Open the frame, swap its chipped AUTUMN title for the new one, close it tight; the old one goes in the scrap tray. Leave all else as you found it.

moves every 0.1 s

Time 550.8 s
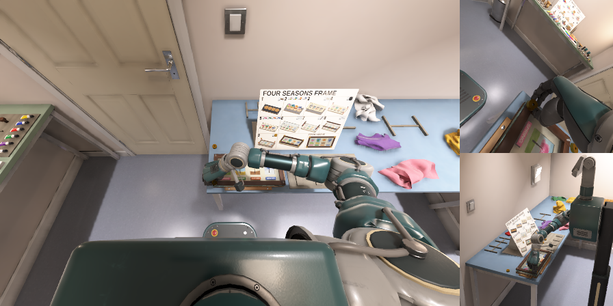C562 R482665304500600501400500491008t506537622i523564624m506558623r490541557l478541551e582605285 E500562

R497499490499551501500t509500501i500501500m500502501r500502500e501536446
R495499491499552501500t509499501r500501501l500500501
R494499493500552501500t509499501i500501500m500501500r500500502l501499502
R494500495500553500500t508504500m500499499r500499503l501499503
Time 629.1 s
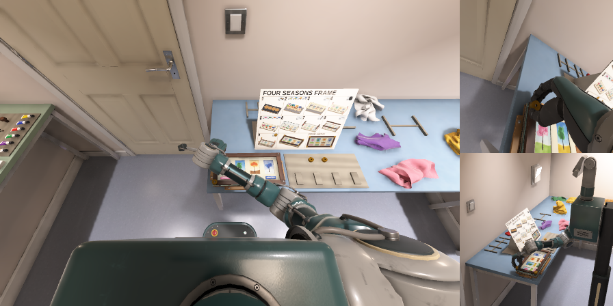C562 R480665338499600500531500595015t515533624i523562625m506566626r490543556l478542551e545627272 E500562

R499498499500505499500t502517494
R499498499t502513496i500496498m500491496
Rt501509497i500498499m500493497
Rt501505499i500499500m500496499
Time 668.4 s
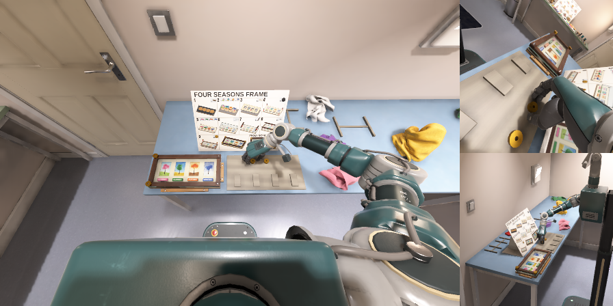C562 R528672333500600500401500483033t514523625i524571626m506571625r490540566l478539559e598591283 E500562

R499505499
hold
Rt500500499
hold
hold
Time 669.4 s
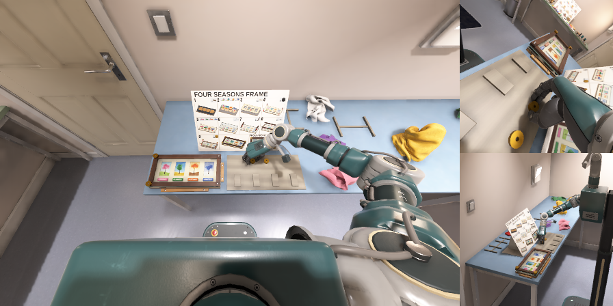C562 R528673333500600500401500483022t515529624i524566626m506567625r490540566l478539559e597592283 E500562

Rt500503500i500495500m500495500
Rt500501500i500498500m500499500
Rt501506499i499497499m500498499r500500498l501501499
Rt501511497i499496498m500496498r500500497l501501497
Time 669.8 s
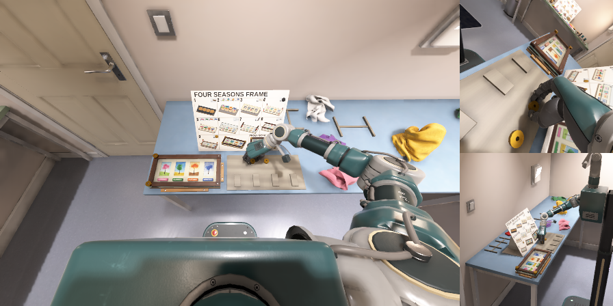C562 R528673333500600500401500483019t515530624i524563625m506565625r490540565l479539559e597592283 E500562

R499499499t501509498
R499493499t500509498i499495499m500494498r500500497l501500497
R499485499r500500497
R498475499t500509498l500500498e508487501
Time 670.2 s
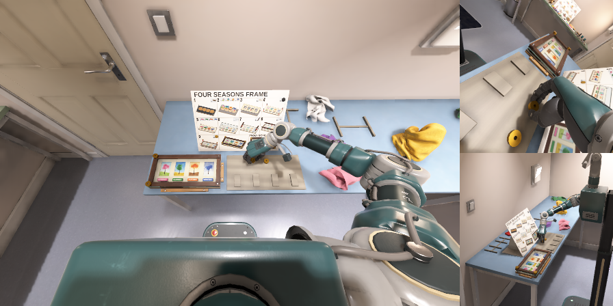C562 R528668333500600500401500483017t515531624i523563625m506564625r490540561l479540555e598591283 E500562

R496468499500501500500t500510497r500500497l500500498e509484502
R486471500500507501500l500500498e506488502
R474479500500516500500t501511497m500494498r500501497l500501498e502495501
R462487501500524500500l500501498e496501504
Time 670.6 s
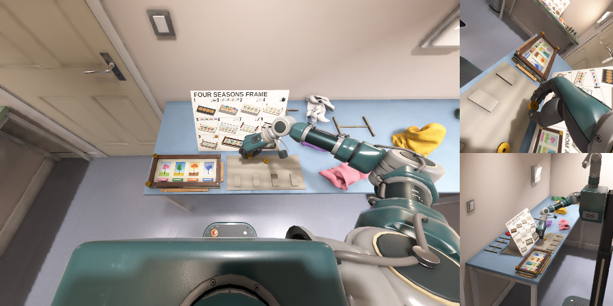C562 R520658334500600500400500500017t515531624i523563625m506564625r490541558l478540553e601586284 E500562

R453493501500529500500r500501498e489511505
R448495501500531500500e481527501
R447494501500532501500t500511497r500501499l500501499e473538498
R449494502501532501500e467539498
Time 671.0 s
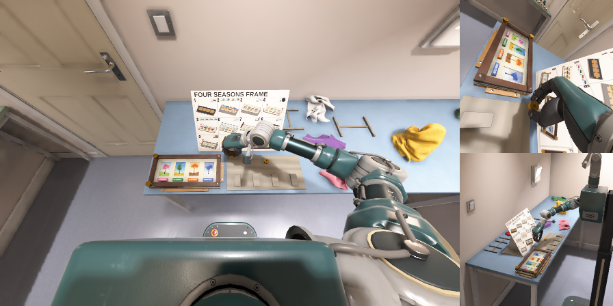C562 R498656335500600499410500544017t515531624i523563625m507564625r490542557l478541551e593596285 E500562

R453495502501530501500
R463496502501524500500r500501499
R476497501501516500500
R487499500501509500500
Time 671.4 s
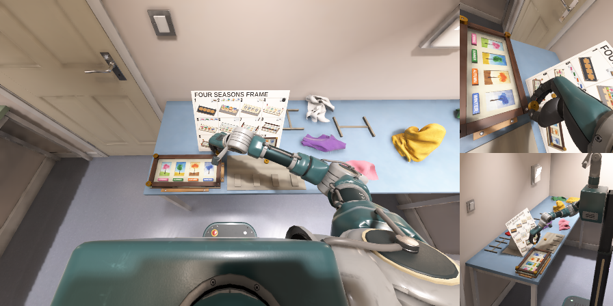C562 R485654336499600500428500569017t515531624i523563625m507564625r490543556l478542551e579608285 E500562

R495500500
hold
R499500499
hold
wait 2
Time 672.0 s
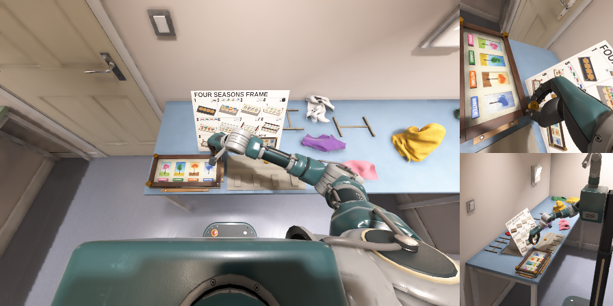C562 R484654336500600500429499570017t515531624i523563625m507564625r490543556l478542551e577609285 E500562

R500502500500501500500
R502506501
R502510502
R501512501500500499500
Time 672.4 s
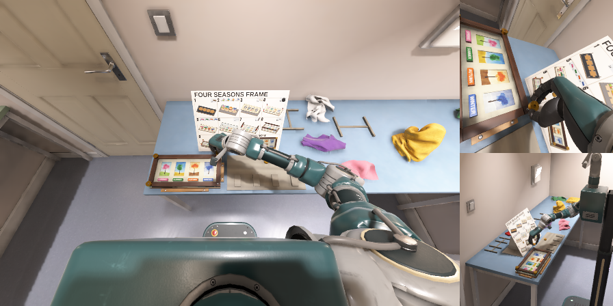C562 R485658337500600500430500571017t515531624i523563625m507564625r490543556l478542551e577609284 E500562

R500512499
R499511499
R499510499
R499508499500500500500
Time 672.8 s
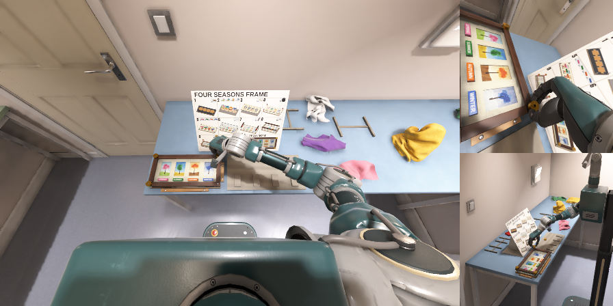C562 R485662337500600500430500571017t515531624i523563625m507564625r490543556l478542551e577611283 E500562

R499505499
R499504499
R499504499
hold
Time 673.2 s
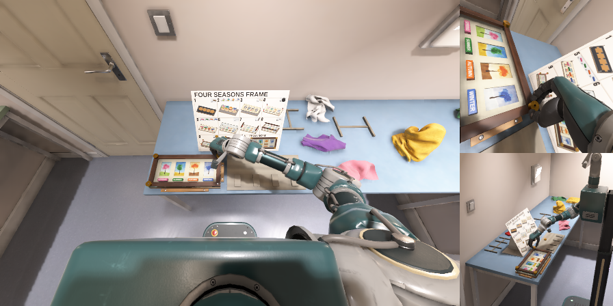C562 R485664337500600500430500571017t515531624i523562625m507564625r490543556l478542551e576611282 E500562

R499501498
hold
hold
hold
R499501499
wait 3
Ri500496499m499493497
R499500498500501500500t502514495i500494498m499491496
R499499498500505500500t502516495
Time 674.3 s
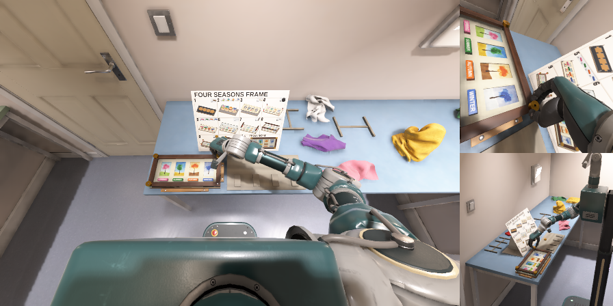C562 R485664337500600500430500571016t514532624i524562625m506564625r490543556l478542551e576612282 E500562

R498498499500511500500t502517494i499493498m500490496
R498498499500521500500t502519493i498492497m500489495
R497498499500530500500
R497498500500538500500t503519493m500488495
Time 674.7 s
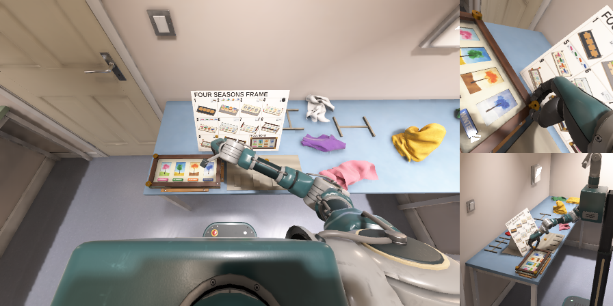C562 R485664336500600499460501592015t513533623i524562625m506564625r490543556l478542551e571618277 E500562

R497498501501543501500t504521493i498492498e462523485
R498498501501545500500
R498498501501542500500t504520493i499492498
R498498502500533500500t503518494i499493497m499490496
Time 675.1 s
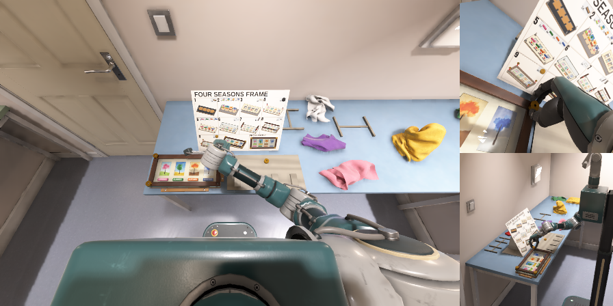C562 R485664337500600500520500598015t514533624i524562625m506564625r490543556l478542551e554626271 E500562

R498498501500523500500t503514495i499494498m499492497
R498498501501512499500t503512497i499497499m500493498
R499498500m500492497
Rt503513496i499495499
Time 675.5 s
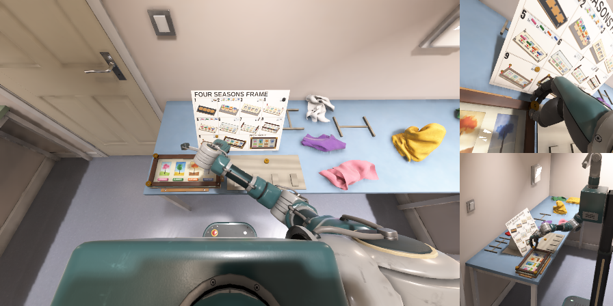C562 R485664337500600500535500594016t514532624i524562625m506564625r490543556l478542551e546628270 E500562

Rt503512496i499496499
Rt502508498i499497499m500495498
R499499500500498500500t500502500i500499500m500499500
R499499500500493500500t500499500i500501500m500501500e509497504
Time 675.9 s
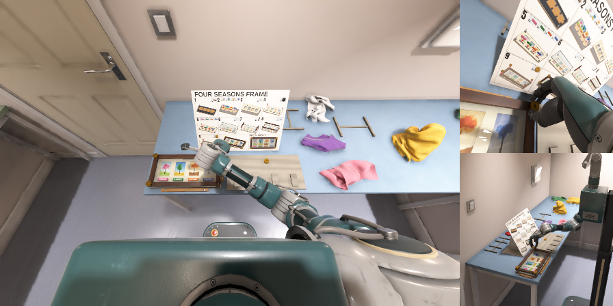C562 R485664337500600500532500595018t514531624i524563625m505565626r490543556l478542551e547628270 E500562

R499499499500484500500t500499500i500502500m500502500
R499499498500473500500t500499500i500503500m500502500
R500500498500460500500t500498500i500503500m500502500e544486510
R501500498500451500500t500496500i500504500m500503500
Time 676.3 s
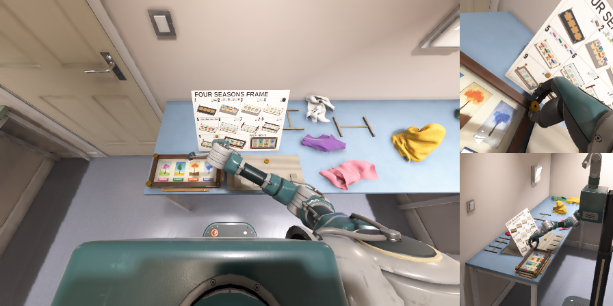C562 R485664337501600500485500599023t514529624i524566625m505567626r490543556l478542551e559624273 E500562

R502500498500447500500m500502500
R501500497500447500500r500500501l500500501
R501500498500448500500i500501500m501500500r500500503l500499504
R501500499499450500500t500499500r500499503l500499503
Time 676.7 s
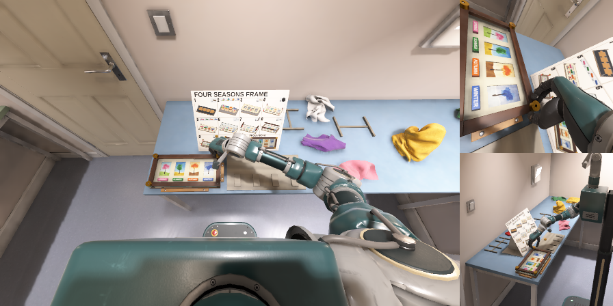C562 R485664336501600500420501559027t514526624i524568625m506569626r490542558l478541553e576611283 E500562

R501500500499454500500r500498507l501498505
R501500500499457501500t501499500l500500503
R501500500499457500500r500500504l500500503e493475528
R501499501500456500500r500500502l500500502
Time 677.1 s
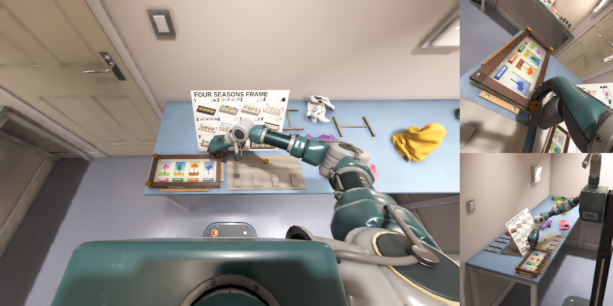C562 R486664337501600500400501498028t515525624i524568625m506569626r490541564l478540557e577597296 E500562

R500499501500454500500r500500502
R500500500499451500500
R499500500499448500500l501500501
R499500500499447499500
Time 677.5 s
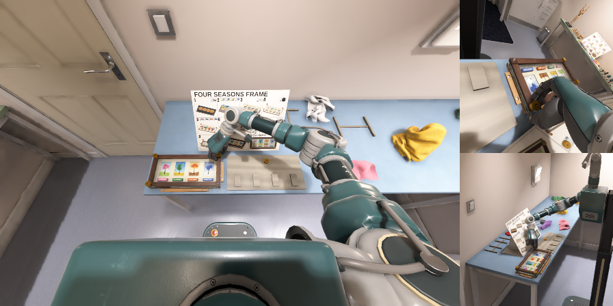C562 R486664337499600500428500431029t515525624i524568625m506569626r490541566l479540559e564595305 E500562

R499500501500446499500l500499501
R499500501500446499500l500499501e445485518
R499499500500447498500
R499499500500447498500
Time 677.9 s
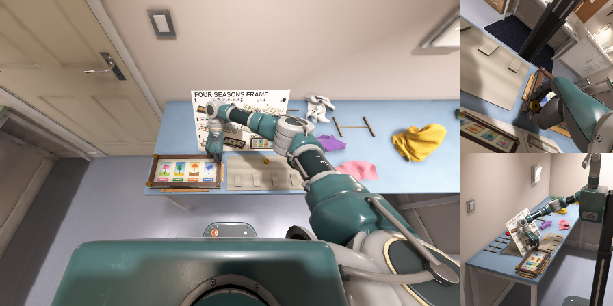C562 R486664337499600500500500400028t515525624i524568625m506569626r490541566l479539560e542589313 E500562

R499499500500449498500
R499499500500461498500
R499500500500475498500
R500500500501488499500e490495502
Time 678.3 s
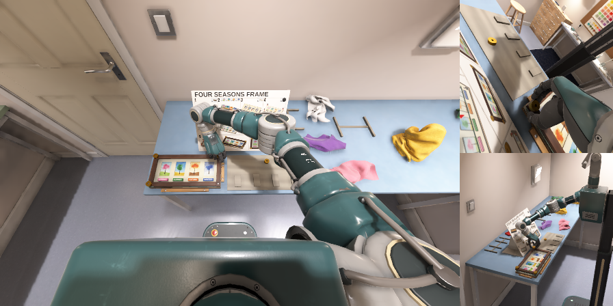C562 R486664338500600499548499412028t515525624i524568625m506569626r490541566l479539560e530587314 E500562

hold
hold
R500500498500500500500
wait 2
Rt500502500i500498500m500497500
R500500499500501500500t500505500i500495500m500495500
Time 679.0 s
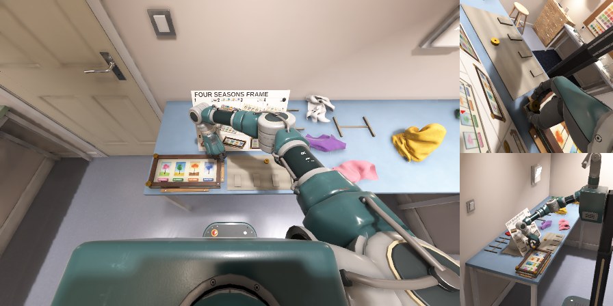C562 R486664338500600500549500413028t515525624i524568625m506568626r490541566l479539560e530586314 E500562

R500500499500504500500m500495500
R500500499500508500500t500502500i500499500m500498499
R500500499500517500500t500508498i499498499m500495498r500500499l500500498
R500500499500528500500t501516495i499494498m499491496r500500497l501500497
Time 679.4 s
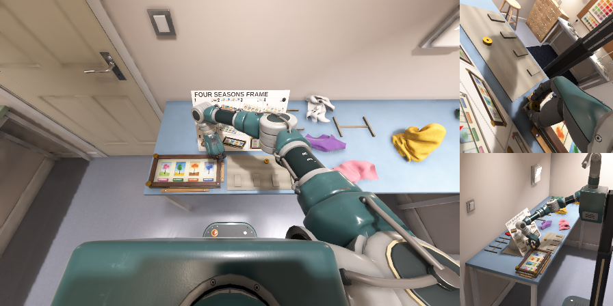C562 R486664338500600500537500407020t515530624i524564625m507566626r490541566l479539559e532587314 E500562

R501499499500540500500t502518493i499492497m499490495
R501499498500548500500t502516494m499489495r500500497l501501497e537508496
R501499497501552500500t502518494i499491498m500486495r500500497
R500499497501553501500t502520493i498491498m500485495l500500498
